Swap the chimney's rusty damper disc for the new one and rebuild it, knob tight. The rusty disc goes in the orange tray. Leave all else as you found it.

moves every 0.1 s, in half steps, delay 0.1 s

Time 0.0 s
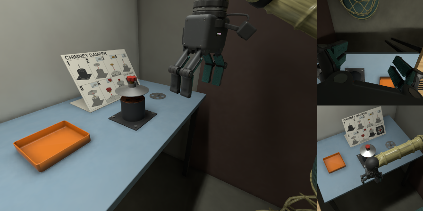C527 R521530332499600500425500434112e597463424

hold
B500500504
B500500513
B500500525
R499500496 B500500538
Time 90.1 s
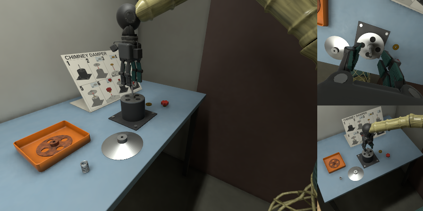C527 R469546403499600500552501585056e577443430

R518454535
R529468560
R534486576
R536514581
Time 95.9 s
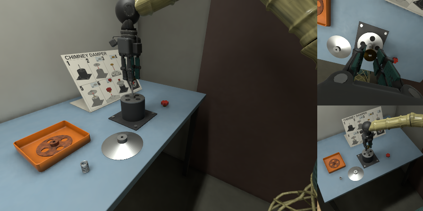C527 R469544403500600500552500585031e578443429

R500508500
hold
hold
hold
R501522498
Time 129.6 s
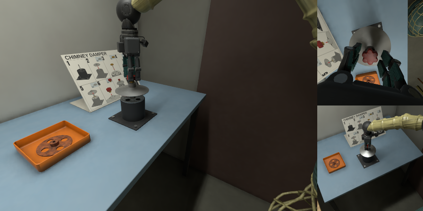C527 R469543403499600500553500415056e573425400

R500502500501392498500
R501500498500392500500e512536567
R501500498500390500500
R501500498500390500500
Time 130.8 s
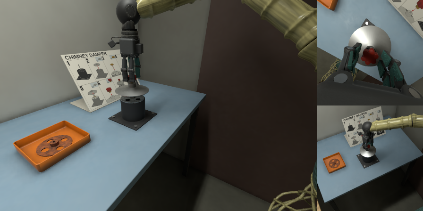C527 R469544403499600501511500599056e579452439

R499500496500392500500
R501502498500394500500
R503502499501396498500e499528516
R500500500500396500500
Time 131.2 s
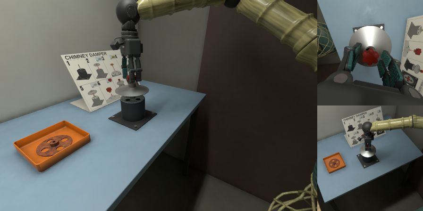C527 R469544403499600500435499576056e579460445

R501500498500396500500
R501500498500396500500
R500500500501396498500
R499500497501396498500
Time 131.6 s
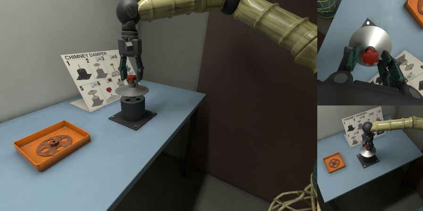C527 R469544403499600500400499507056e579467449

R499500497500398500500
R501500498498398499500
R502500501500396500500
R501502498500396500500
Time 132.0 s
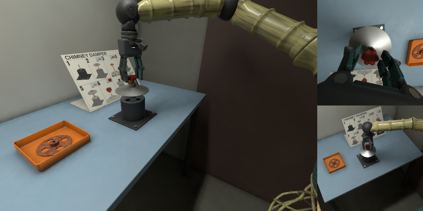C527 R469544403500600500424500435056e578473452

R499500497500396500500
R501500498500396500500
R501500498500396500500
R501502498500414500500
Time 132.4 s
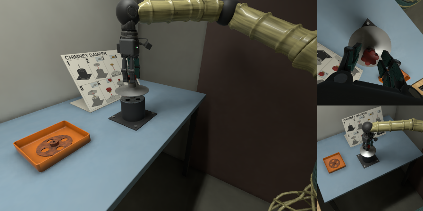C527 R469544403499600500493500400056e578478454

R500500500500454500500
R501498498500486500500
hold
hold
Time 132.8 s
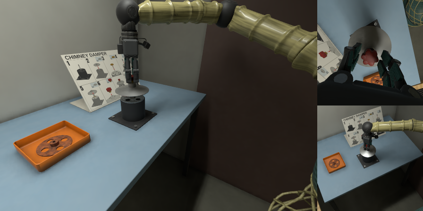C527 R469544403499600500524500403056e578480455

R500500500500510500471
R500500500500524500500
R501500498500556500500
R499500497500586500500
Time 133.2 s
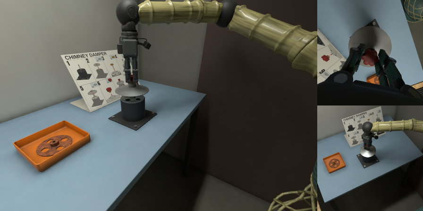C527 R469545403499600500510500401039e578479455

R499500497500600500500
R499500497500604500500
R499500497500606500500
R499500497500604500500
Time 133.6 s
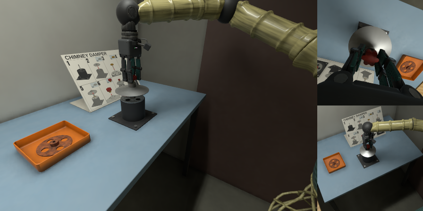C527 R469545403499600500439499421038e578475453

R499500497500604500500
R498500499500604500500
R500500500500604500500
R500500500500604500500
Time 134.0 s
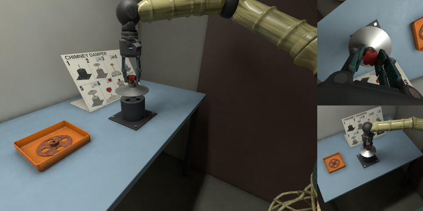C527 R469545403499600500401499487038e578470451

R500500500500604500500
R500500500500604500500
R500500500501604498500
R500500500501604498500
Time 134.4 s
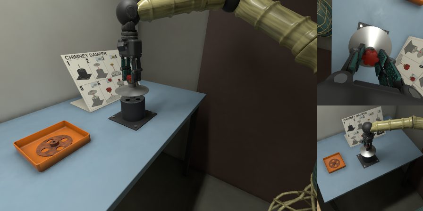C527 R469545403499600500421500561038e579464448

R500500500500604500500e499460472
R500500500500606500500
R502500501501608498500
R502500501501610498500
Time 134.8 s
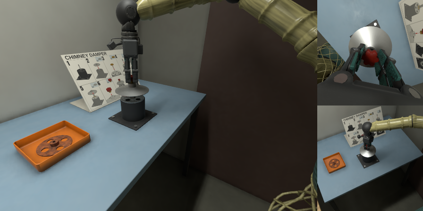C527 R469545403499600500489500599038e579456442

R502500501501610498500
R503500499500610500500
R503500499500610500500
R503500499500608500500
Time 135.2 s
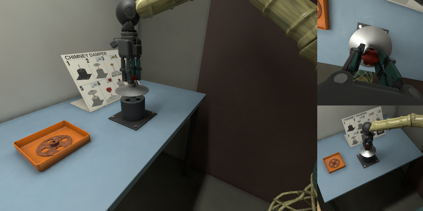C527 R469545403499600500566501575038e578448435

R503500499500608500500
R501500498500610500500e492454441
R501500498500610500500
R501500498500608500500
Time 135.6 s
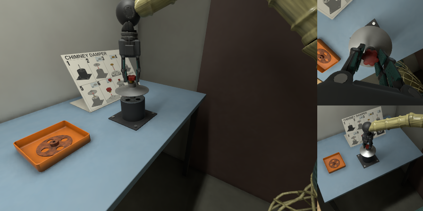C527 R469545403499600500600501502038e577439424

R501500498501608498500
R501500498503610499500
R501500498503610499500
R501500498501608498500e481466416
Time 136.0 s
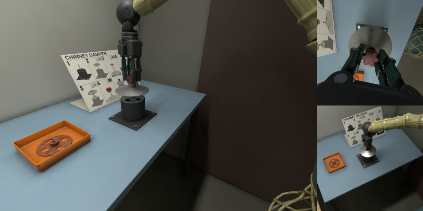C527 R469545403499600500569500428038e575431411

R500500500502592501500
R498498499503550499500
hold
hold
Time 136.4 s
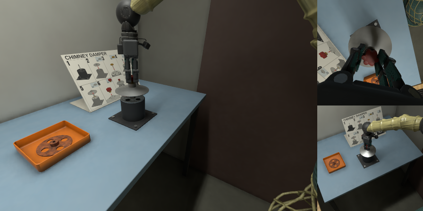C527 R469545403500600500523500403038e572425397

R498498499500490500518
R498498499500474500500
R500500500500440500500
R500502500500408500500
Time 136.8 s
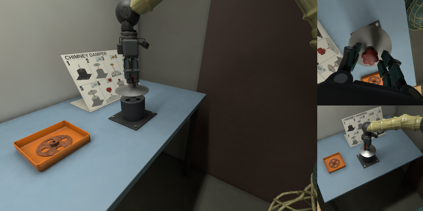C527 R469545403500600500537500407056e572426398

R502500501500394500500
R500498500500392500500
R501500498500392500500
R501500498500390500500
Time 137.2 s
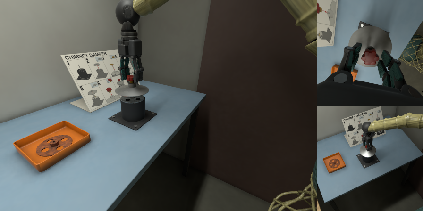C527 R469545403500600500592500461056e575432414

R500500500500390500500e508540559
R500500500500392500500
R501500498500392500500
R501500498498392499500
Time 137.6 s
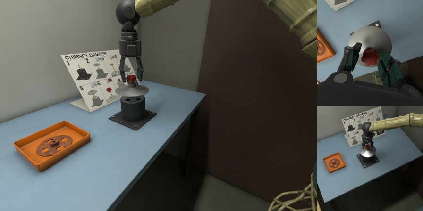C527 R469545403499600501591500542056e577441427

R500500500498392499500
R500500500500392500500
R501500498500392500500e500536532
R501500496500390500500
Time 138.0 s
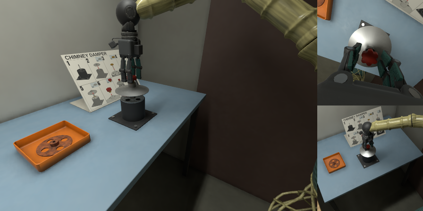C527 R469545403499600500531500595056e578451438

R501500498500390500500
R500502500501392498500
R498500499500394500500
R499500497500396500500
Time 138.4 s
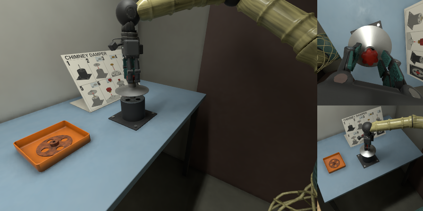C527 R469545403500600501451499587056e578459444

R501498498500396500500
R501500498501396498500
R500500500501396498500
R500500500498396499500
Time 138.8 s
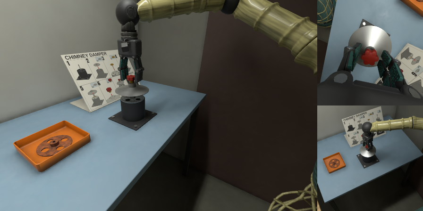C527 R469545403500600501404500527056e578466448

R501498498498398499500
R503500499500398500500
R501500498500396500500
R500500500500396500500
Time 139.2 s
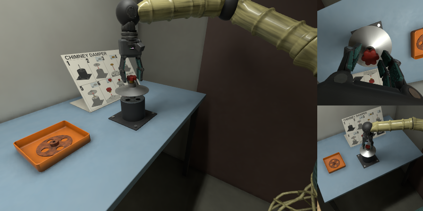C527 R469545403499600500413500451056e578472452

R500500500500396500500
R501500498500396500500
R501498498500396500500
R501500498500396500500
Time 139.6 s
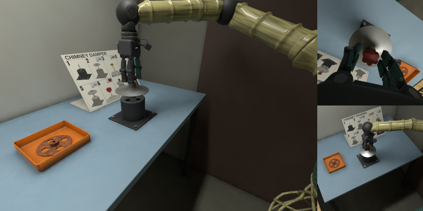C527 R469545403500600500474500403056e578477454

R499498497500414500500
R501500498500454500500
hold
hold
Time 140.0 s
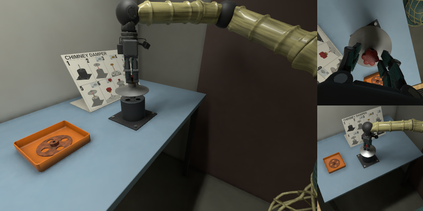C527 R469545403499600500524500403056e577480455

hold
R498498499500508500471
R500498500500522500500
R501500498500556500500
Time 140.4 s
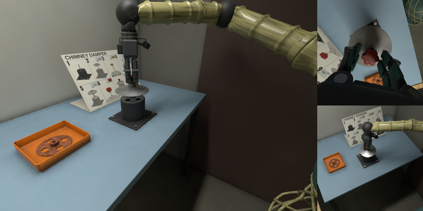C527 R469545404499600500519500402050e577480455

R500500500502588501500
R500500500503602499500
R500500500501606498500
R500500500500606500500
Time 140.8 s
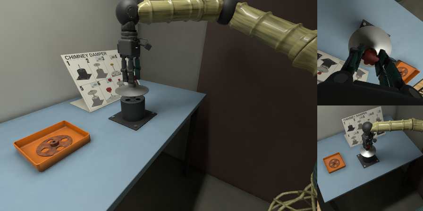C527 R469545403500600500456500410040e577477454

R500500500502604501500
R500502500502604501500
R500502500500604500500
R500502500500604500500
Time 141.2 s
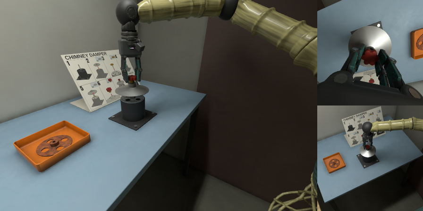C527 R469545403499600500405499469040e578472452

R500502500502606501500
R500502500502606501500
R500502500500604500500
R500502500500604500500
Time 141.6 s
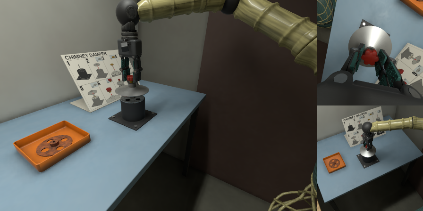C527 R469545403499600500411499546040e578466449

R500502500500604500500e500464475
R500502500500604500500
R500502500500604500500
R500502500501604498500
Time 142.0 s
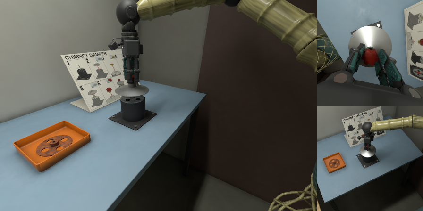C527 R469545403499600500470500595040e579459444

R500502500501604498500
R500502500500606500500
R501502498502606501500
R500502500502604501500
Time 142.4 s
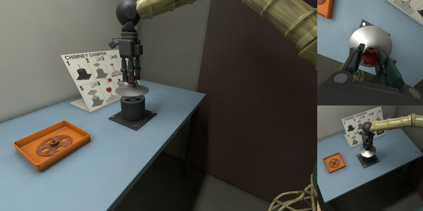C527 R469545403499600500547501588039e578452438

R501502498501604498500
R500502500501604498500
R500502500502604501500e493454445
R500502500502604501500
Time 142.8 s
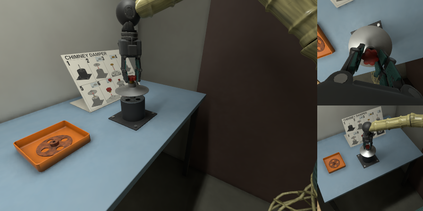C527 R469545403499600499596501529039e578444430

R501502498503604499500
R501502498501604498500
R501502498501604498500
R500502500501604498500
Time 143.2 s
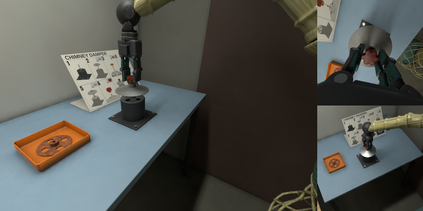C527 R469545403499600500588501452039e576434418

R500502500501598498500e485466425
R500500500503560499500
R500500500503520499500
R500500500
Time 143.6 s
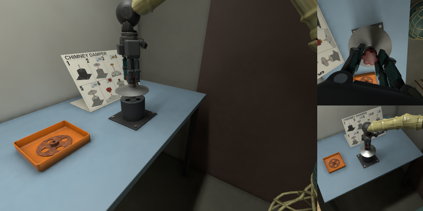C527 R469545403500600500548500412039e573428404

R500500500500500500500
hold
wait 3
R500500500500490500517
R501500498500476500500
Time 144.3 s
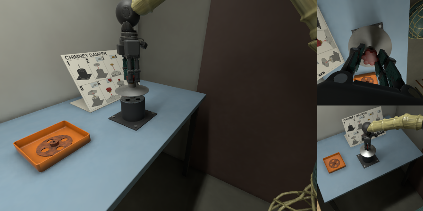C527 R469545403500600500548500412039e573428404

R501500498500442500500
R499500497500410500500
R499502502500396500500
R499502502500394500500
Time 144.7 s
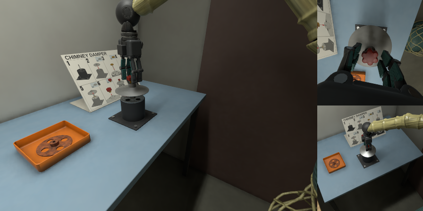C527 R469545403500600500579500439056e575431412

R501500498500394500500
R501498498500394500500e507540555
R501500498500392500500
R501500498498392499500
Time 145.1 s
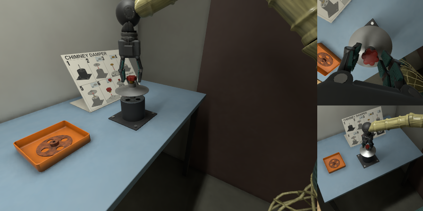C527 R469545403499600501599501515056e577440426

R500502500499394497500
R500500500500394500500
R499500497500394500500
R501498498500394500500e501534530
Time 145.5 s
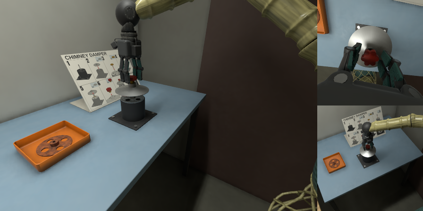C527 R469545403500600500557500582056e578450436

R500500500500394500500
R500500500500394500500
R501500498500392500500
R501500498498392499500
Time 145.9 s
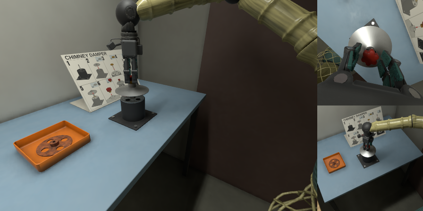C527 R469545403499600501480499598056e578458443

R501500498500394500500
R500500500500394500500
R501498498501394498500
R501500498501394498500
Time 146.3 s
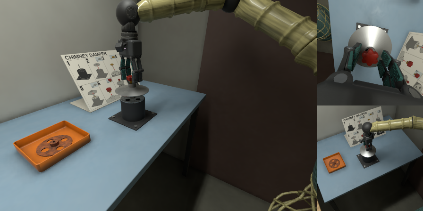C527 R469545403499600500415499553056e578465448

R499500497500394500500
R500500500500398500500
R500498500498398499500
R500500500500398500500
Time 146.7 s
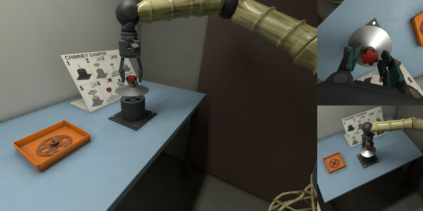C527 R469545403499600500403500476056e578471451

R501500498500398500500
R501500498500398500500
R500500500500400500500
R501500498500400500500
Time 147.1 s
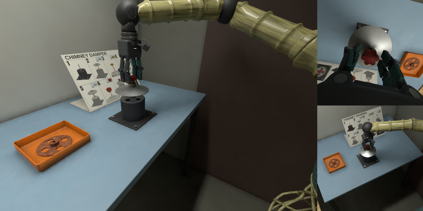C527 R469545403499600500448500415056e578477454

R501500498500424500500
R501498498500466500500
hold
hold
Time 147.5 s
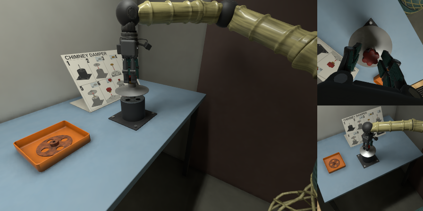C527 R469545403499600500498500400056e578480455

R500500500500502500471
R500500500500510500500
R501500498500522500500
R500500500503554499500
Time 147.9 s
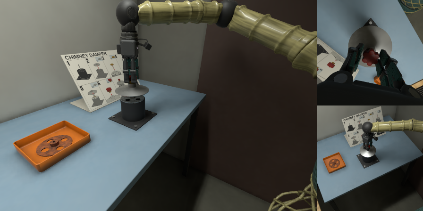C527 R469545403499600500495499400040e577480455

R500500500503586499500
R500500500502600501500
R500500500500602500500
R500500500500602500500
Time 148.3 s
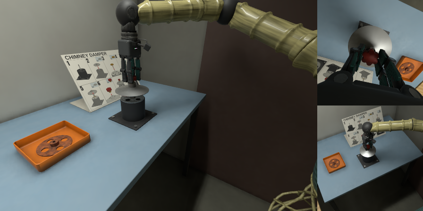C527 R469545403499600500443500418039e578476454

R500500500500602500500
R499500497500602500500
R499500497500602500500
R499500497500604500500
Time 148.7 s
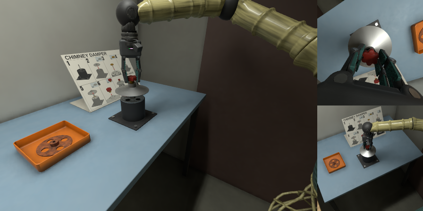C527 R469545403499600500402499481039e578471451

R499500497500606500500
R499500497500606500500
R499500497501606498500
R499500497501608498500
